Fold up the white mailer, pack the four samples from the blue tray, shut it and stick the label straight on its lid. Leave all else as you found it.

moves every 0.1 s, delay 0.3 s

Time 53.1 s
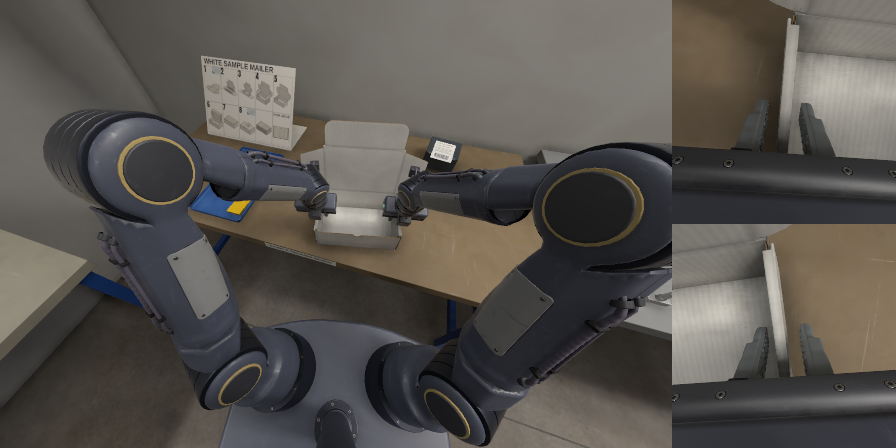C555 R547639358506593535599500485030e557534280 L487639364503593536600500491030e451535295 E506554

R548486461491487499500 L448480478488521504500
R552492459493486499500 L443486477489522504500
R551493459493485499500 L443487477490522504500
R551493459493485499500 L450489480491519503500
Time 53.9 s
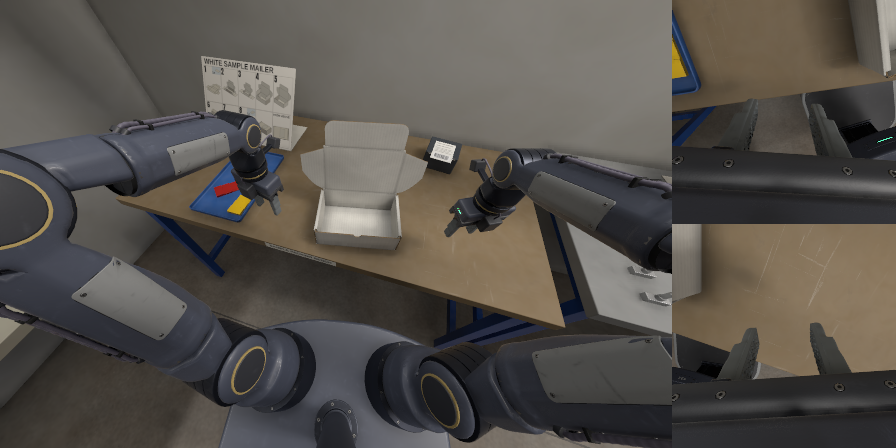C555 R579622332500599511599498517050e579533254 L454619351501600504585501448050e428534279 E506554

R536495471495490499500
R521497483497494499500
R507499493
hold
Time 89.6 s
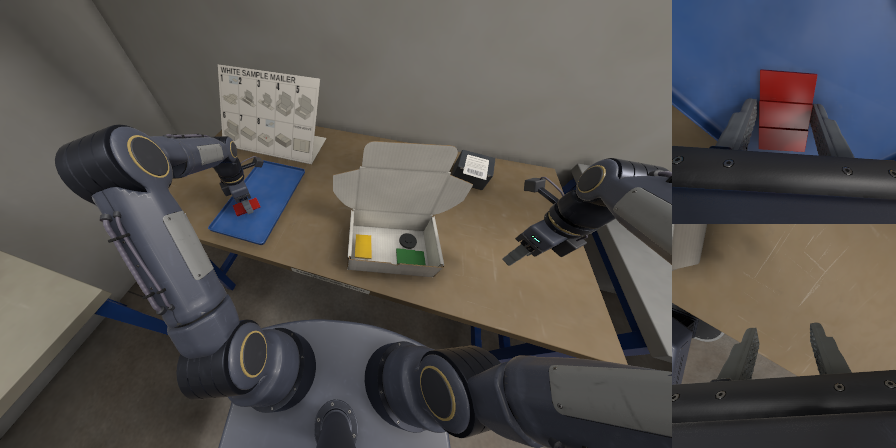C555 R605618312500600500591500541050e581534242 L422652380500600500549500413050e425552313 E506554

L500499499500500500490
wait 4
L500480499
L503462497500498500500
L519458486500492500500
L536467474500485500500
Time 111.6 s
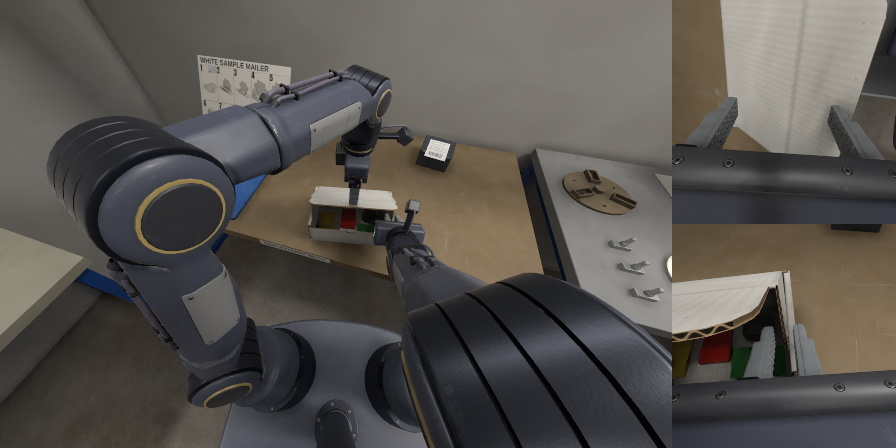C555 R538625347509551585599501489018e521534251 L511600353501599514490514401089e463532283 E506554

R552497494499499499482 L500500499
R544496508492491493500 L500503497502500500500
R530493522485483486500 L500506494504500499500
R516492525484482485500 L499507492505500499500
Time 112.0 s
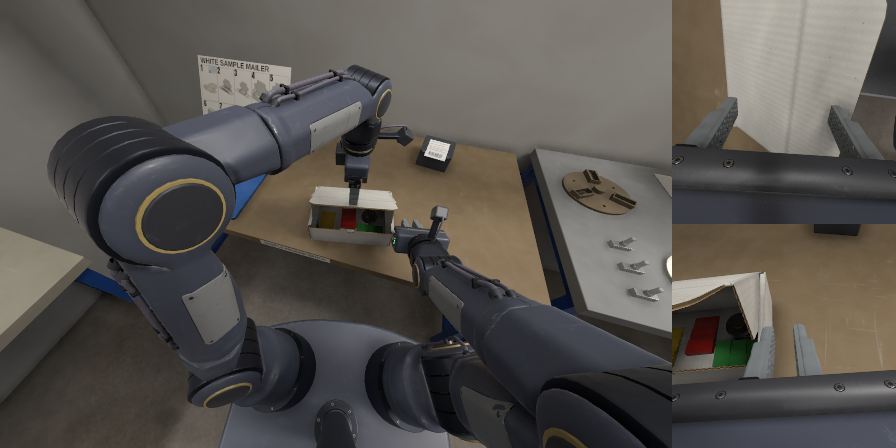C555 R548621340509551585599502489018e535530241 L511600353501599514490514401089e464532283 E506554

R505492521487485487500 L498507492505500499500
R498492519488486489500 L498506493505500499500
R497492518489487489500 L499506493505500500500
R498492518489487489500e503500521 L499507493505500500500
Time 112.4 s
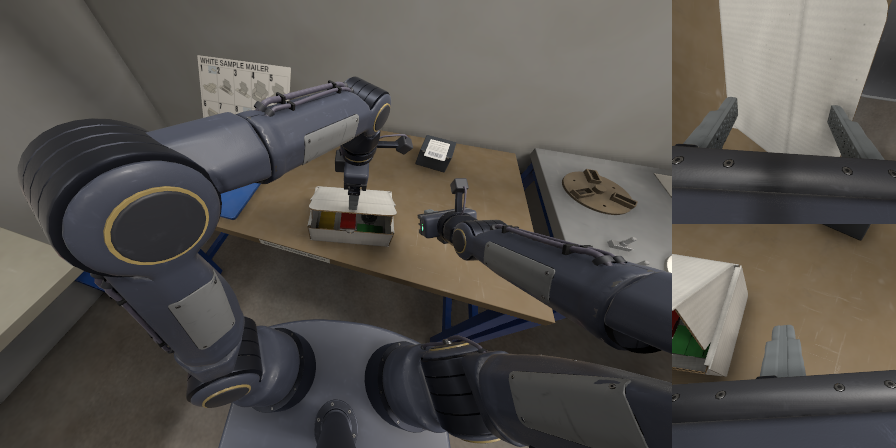C555 R562619348500567575598485513000e560529244 L511603351502598519490519402089e461531280 E506554

R497492520488485489500e489499527 L499508493506500499500
R495492521486484489500e478499532 L498509493507500499500
R495493521486484488500e474501534 L498509493507500500500
R491493523485481488500e474504540 L498511492508500500500
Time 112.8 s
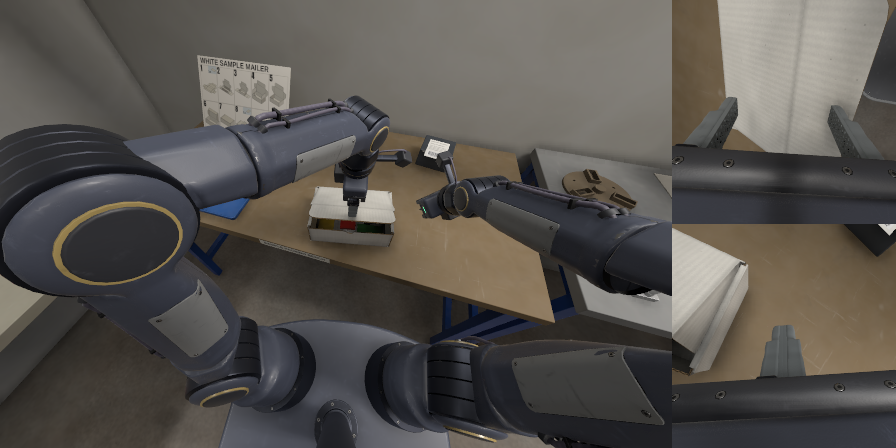C555 R561616356499579562590473536000e565529251 L511606348503596526490526404089e458530277 E506554

R478496528479474488500e473511555 L498515490511500499500
R463500530474469490500e472520567 L499518489513500499500e500498482
R450506527473468494500e471529571 L499519490512500499500e504499483
R446509520475471498500 L499517492509500499500e507499488
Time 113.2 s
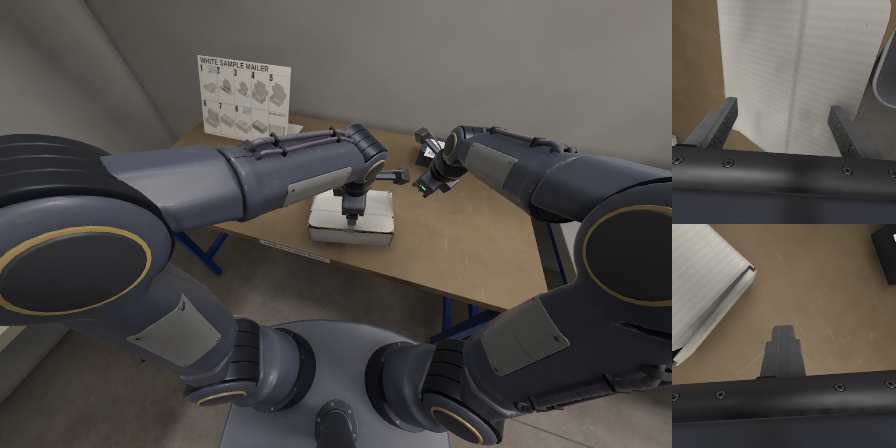C555 R559614366499591542571471564000e555530266 L510611345504593537491537408089e456529272 E506554

R448510517478474500500 L499514494505500499500
R454509515480478500500 L499510496503500500500
R464517511484483500500 L500506497
R476529507490488500500 L500502498
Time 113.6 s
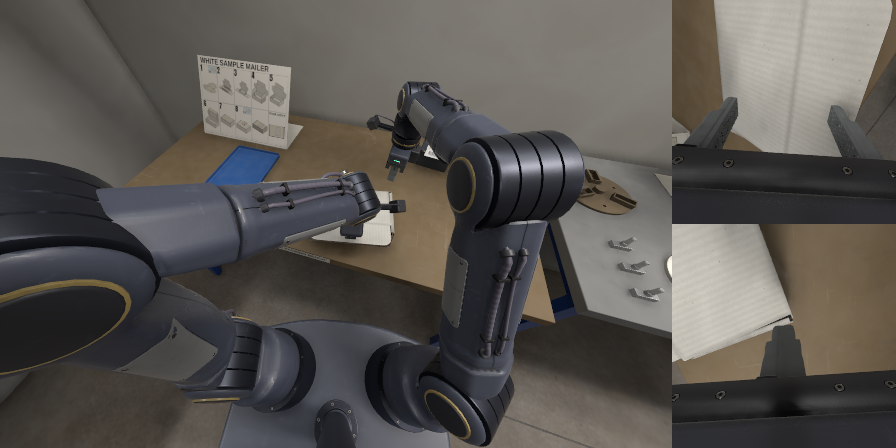C555 R538617377497600503533498594000e543541295 L510618342506586551492552415089e457529266 E506554

R488531503495494501500
R496525501
R499518500500500500500 L500500499
R500513499
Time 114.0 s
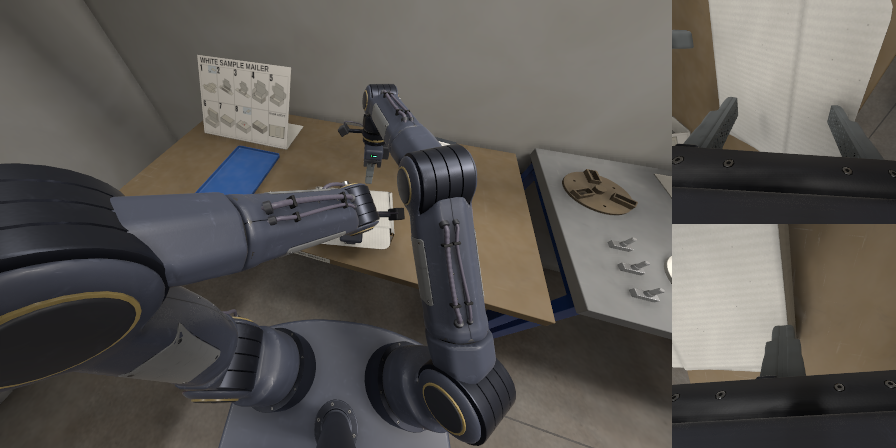C555 R524627381498598482510519598000e536559314 L510621341505585553492553416089e459529264 E506554

R500507499
hold
hold
hold
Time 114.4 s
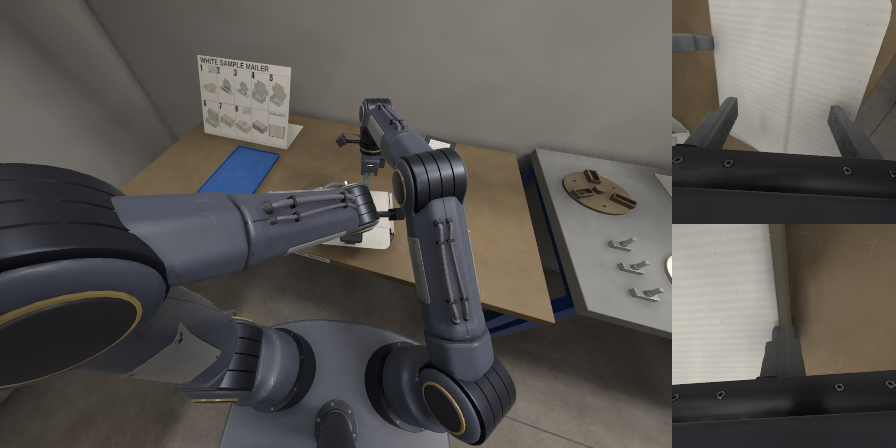C555 R524633382498598481510519598000e535562316 L510621341505585553492553416089e459529264 E506554

hold
hold
L500500500
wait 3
L499507498
L499515496
L499519497
L500520500
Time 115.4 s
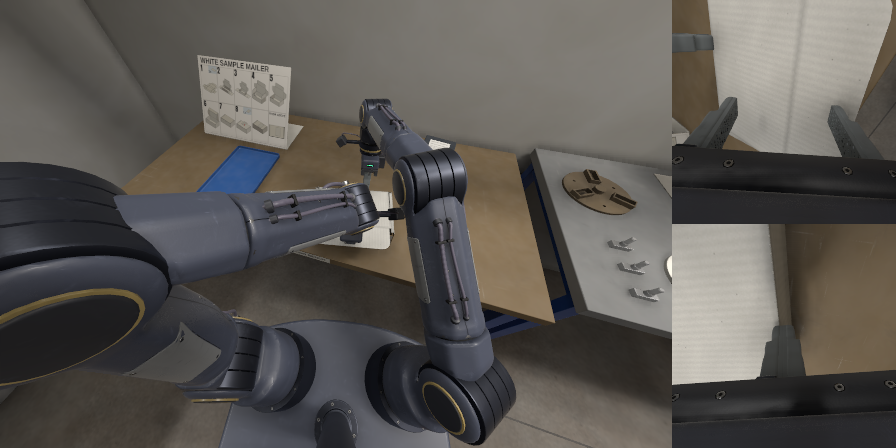C555 R524633382498598481510519598000e535562317 L510621341505585553492553416089e459529265 E506554

L500520500
L500519499
L500516501
L500512505
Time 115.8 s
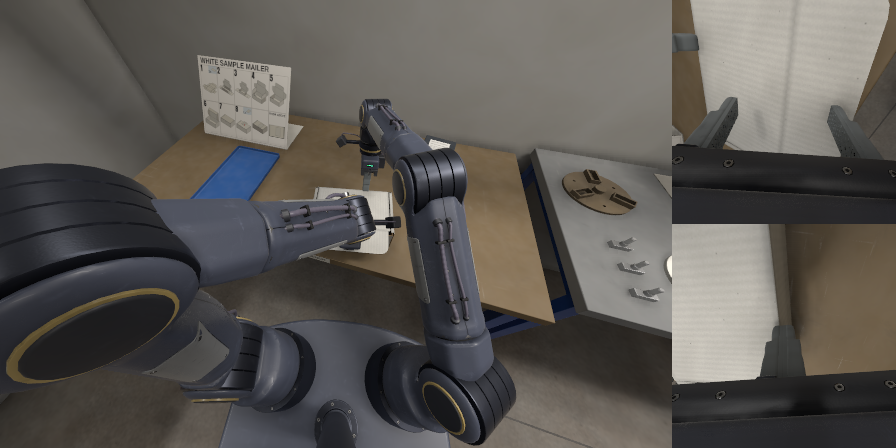C555 R524633382498598481510519598000e535562317 L510628341506585553492553416088e464529266 E506554

L500508506
L500505503500500500520
L499500496497500500500
L499497489493500501500
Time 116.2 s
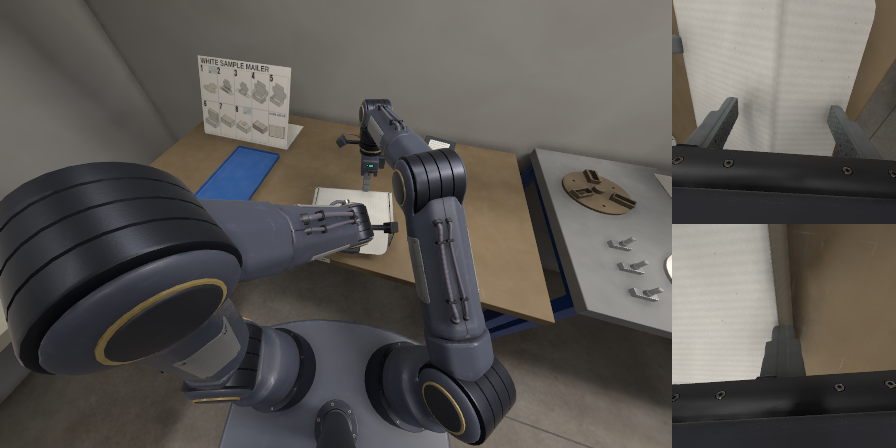C555 R524633382498598480510520598000e535562317 L510634342506585553491553416088e470530268 E506554

L498497486489500501500
L499499486487500502500
L499500494488500501500
L501501502491500501500
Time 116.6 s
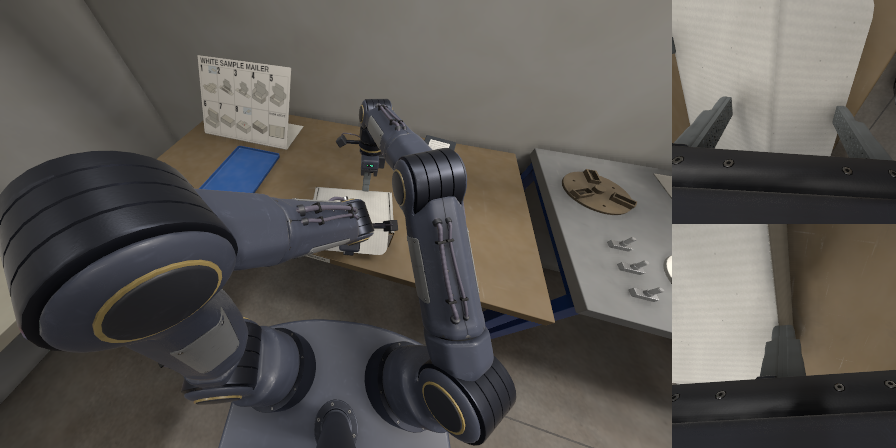C555 R524633382498598480510520597000e535562317 L510634341505588548491548413107e467530270 E506554

L501501507494500500500
L502499507496501500500
L501494506
L501490506
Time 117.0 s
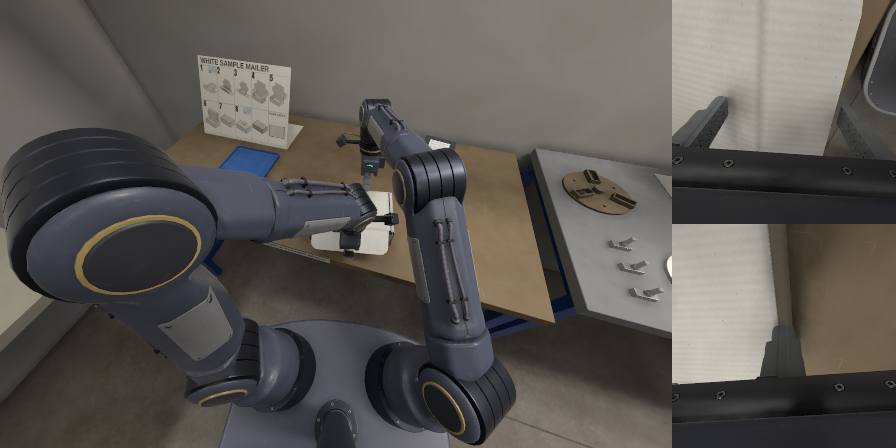C555 R524633382498598480510520598000e535562317 L509634338503594534491534406108e463530276 E506554

L500487507
L501486509502499500500
L502486513
L502488516502500499500
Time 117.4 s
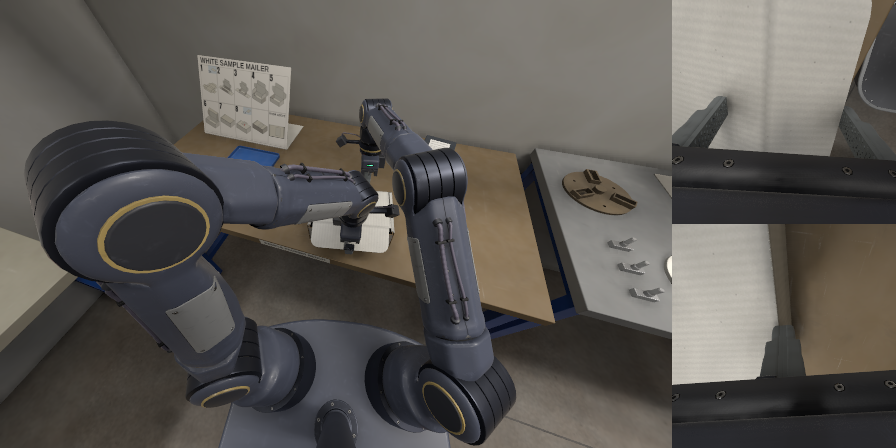C555 R524633382498598481510519598000e535562317 L510632341503596528489528405110e462531279 E506554

L502492519
L503496521501500500500
L503499522499500500500
L502502520497500500500
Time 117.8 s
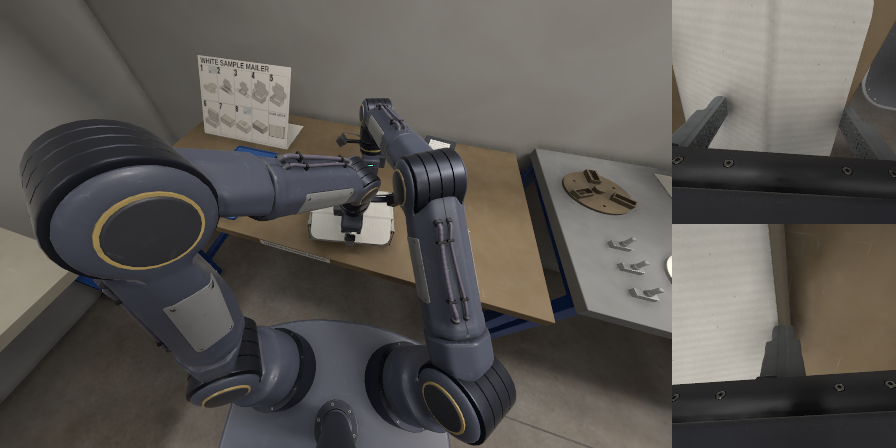C555 R524633382498598481510519598000e536562317 L510627345503596529490529405110e461531280 E506554

L502504518496499500500
L502505516496499500500
L501504511497500500500e509506510
L501503507
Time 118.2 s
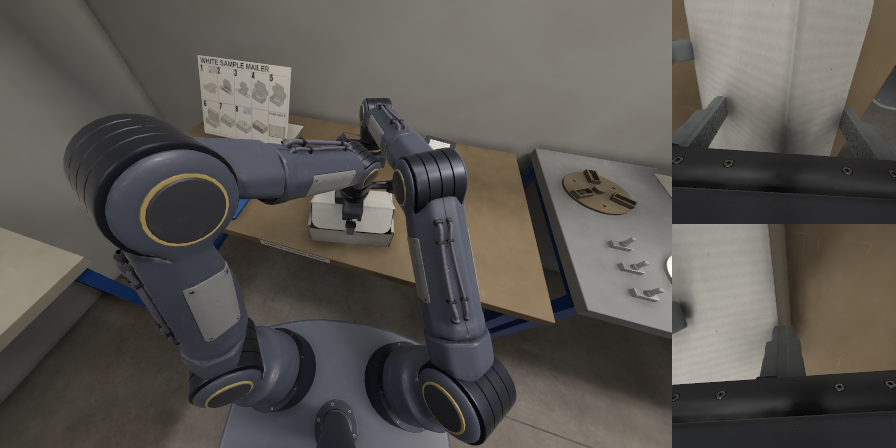C555 R524633382498598481510519598000e536562317 L511627353503597526489526404109e464533286 E506554

hold
hold
hold
R506493504500500500500 L500497499504500500483
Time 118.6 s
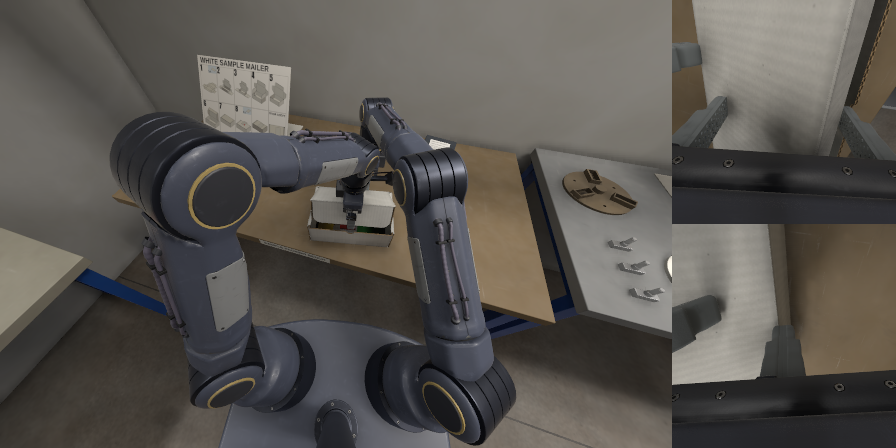C555 R524633382498598481510519598000e535562316 L512628357502598521490521403109e467535290 E506554

R513481510502500500500 L500496497507500499500
R522473510512500499500
R529471505523500497500e509454462 L499499497501500500500
R536471501531500497500e512444444 L499503493495500501500
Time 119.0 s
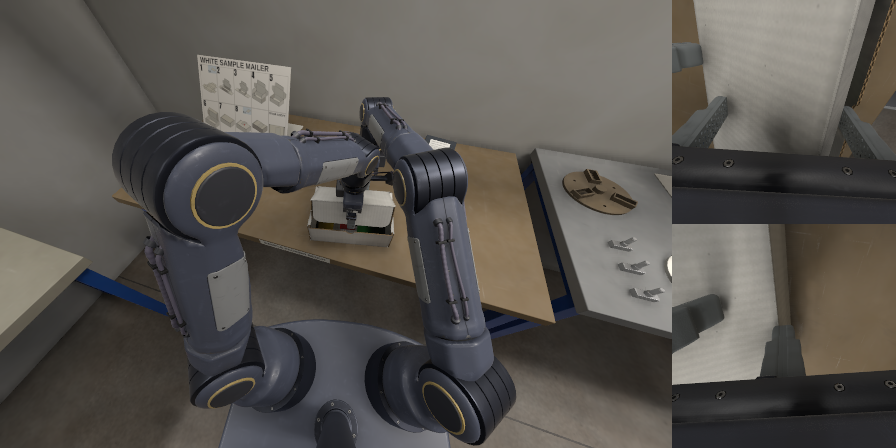C555 R525632383498598481510519598000e536563317 L512628358502597523490523403109e467535289 E506554

R541473500535500497526 L499505493492500501500
R548479505537502497500 L499507493490499502500
R554486513537503498500 L499508493488499502494
R558496521535503499500 L499508494487500501500
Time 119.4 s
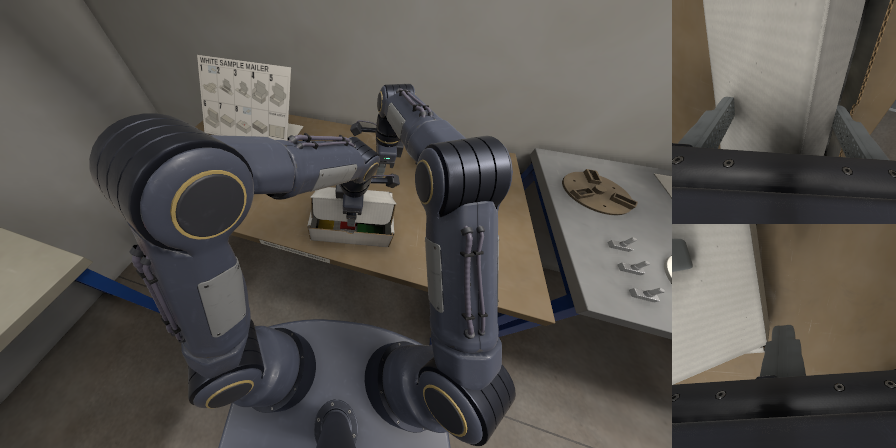C555 R534623386500600503510497599000e540548303 L512627357504596528490529405095e466534287 E506554

R558503527532504500500 L499507495487500501507
R555506527528504501500 L499507495489500501500
R551505524525504501500 L499508494490500501500
R548506523524504500500 L499507493491500501500
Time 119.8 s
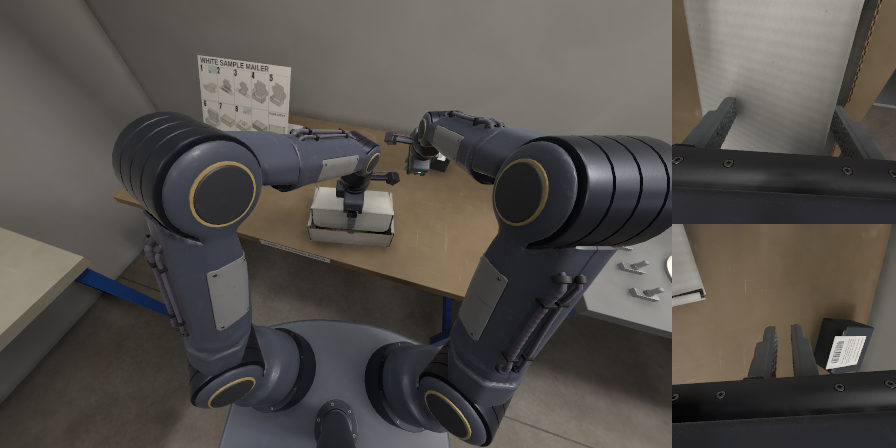C555 R558615391504581558512441580020e553536286 L511628356502599515490515402092e467535292 E506554

R543512525522503500500 L499507495491500501500
R536518527518502501500 L499508496491500501500
R523526526511502501500 L499507498492500501500
R508526520 L499506499493500501500
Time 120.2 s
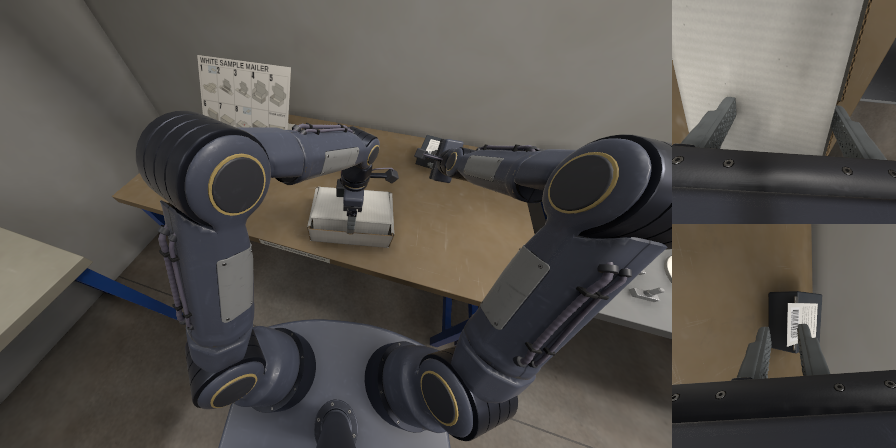C555 R578617401507557582516418555026e571540289 L511630354501600505489505401092e468537296 E506554

R501517511501500500500 L499505499494500500500
L499504499495500500500
hold
hold
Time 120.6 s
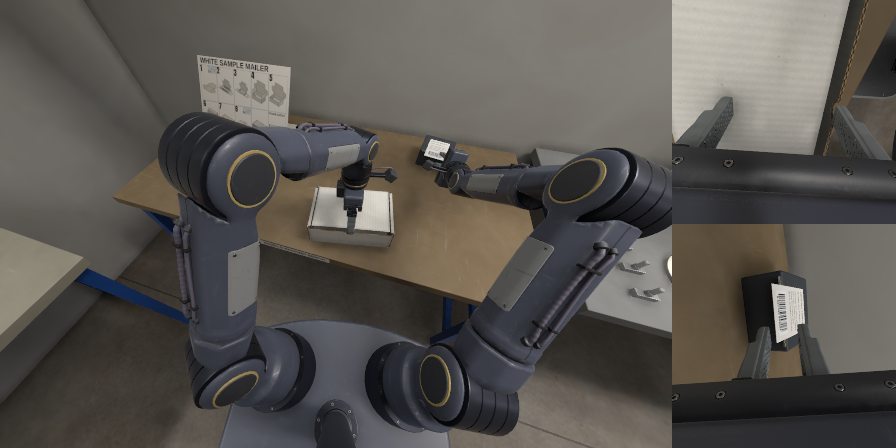C555 R590626411510539592518409537026e583552300 L511632353499600495489495401098e469540300 E506554

hold
hold
hold
R499499501
hold
